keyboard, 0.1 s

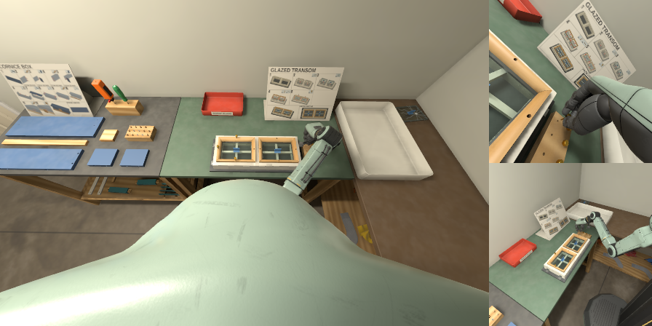R 352 734 528, 18 98 7, -1 -7 100, 1, tips 19 45 149, 31 65 150, 8 66 150, -13 50 71. Base. Head 0 62. Camera 814, 0 88 47, 100 0 0

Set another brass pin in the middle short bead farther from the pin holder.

> a16 r15 s3 x1
